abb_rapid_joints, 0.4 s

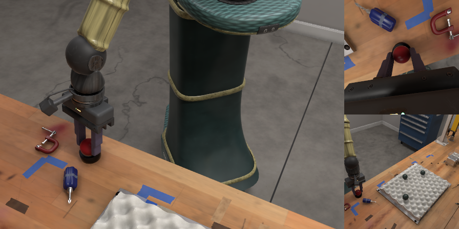R joints 50 53 -10 91 17 28 -13, 385 -489 40, 10 -15 -98, -83 -55 0, 38. Torso joints 730. Camera 985 -484 679, -69 22 -69, 30 95 0
MoveAbsJ [50.3,53.0,-9.7,90.5,16.8,27.6,-13.4], vmax, fine, tool0;
g_MoveTo 38.3;
Set_torso [730.0];

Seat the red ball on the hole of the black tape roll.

g_MoveTo 57.3;
